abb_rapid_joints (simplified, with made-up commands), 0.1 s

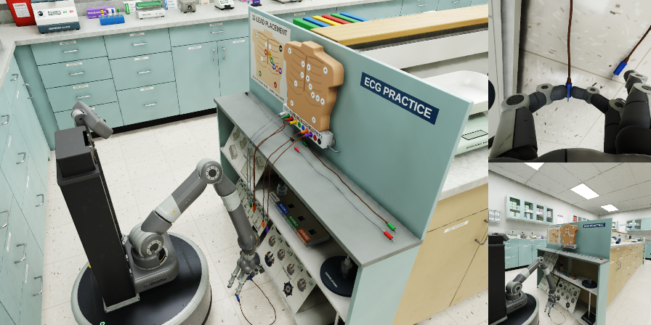R joints -16 53 -27 118 55 29 97, 502 -64 46, 0 0 -100, -97 -25 0, 5, tips 0 -16 158, 30 104 172, 0 11 160, -30 104 172. Torso joints 83. Base. Camera 4 -1159 1580, 33 76 -56, 91 -42 -2
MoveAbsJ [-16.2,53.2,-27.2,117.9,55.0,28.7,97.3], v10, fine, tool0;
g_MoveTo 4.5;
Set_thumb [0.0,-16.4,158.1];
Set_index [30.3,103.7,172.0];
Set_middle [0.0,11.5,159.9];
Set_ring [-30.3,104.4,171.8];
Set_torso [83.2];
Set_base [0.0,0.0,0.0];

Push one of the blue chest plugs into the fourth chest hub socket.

MoveAbsJ [-16.3,53.1,-27.3,118.0,54.9,28.7,97.2], v10, fine, tool0;
g_MoveTo 0.0;
Set_thumb [0.0,-12.9,156.5];
Set_index [30.3,97.9,174.9];
Set_middle [0.0,5.4,156.8];
Set_ring [-30.3,99.4,174.8];
